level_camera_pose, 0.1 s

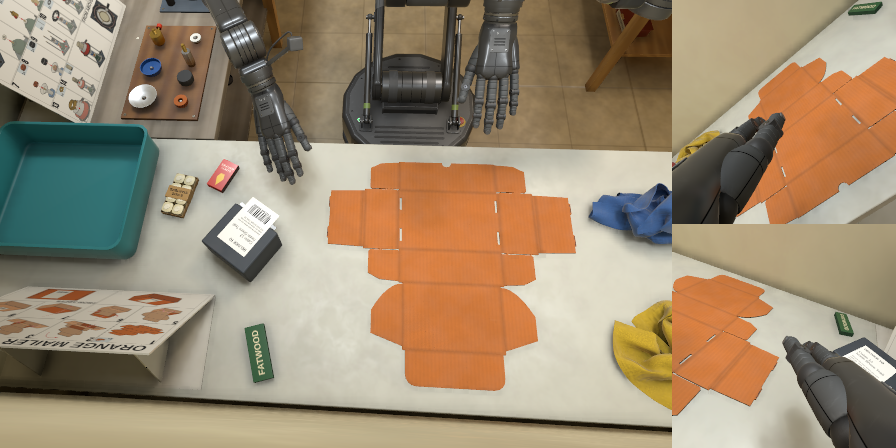R -110 832 536, 42 91 -1, 1 -1 -100, 29, tips 56 104 74, 27 143 97, 5 153 102, -17 141 102, -40 122 86. L 250 754 592, 0 100 0, 6 0 100, 30, tips 55 -104 74, 27 -144 96, 5 -153 102, -17 -145 97, -40 -123 85. Base. Camera 1709, -4 93 38, 100 4 0
R473708384542591499501499400029t500500500i500500500m500500500r500500500l500500500 L563688398500600500506500600030t500500500i500500500m500500500r500500500l500500500 B500500500

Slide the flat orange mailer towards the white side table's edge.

R482711375532595502512498401030r500503496 L563689398500600500506500600030
